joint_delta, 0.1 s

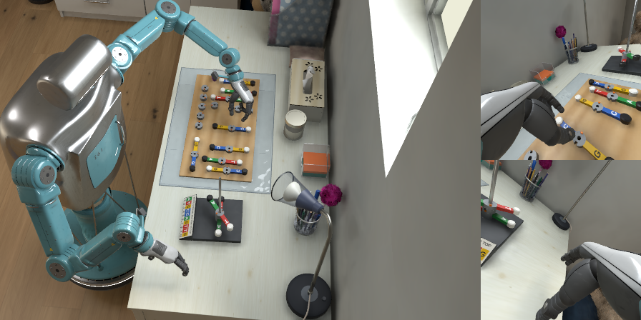R joints 29 27 -8 128 23 -103 22, 492 -263 118, 0 0 -100, 100 0 0, 96, tips 15 -12 123, 21 106 124, 4 106 125. L joints 69 86 -77 97 120 -37 -13, 479 396 91, -9 -41 -91, -98 21 0, 22, tips 15 -21 124, 16 -73 125, 6 -44 74. Torso joints 236. Base. Camera 877 -816 1630, -17 54 -82, 94 34 3

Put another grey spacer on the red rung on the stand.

R500500500500500500500500 L475497520374637399292499t500500500i500500500m500500500 B500500500
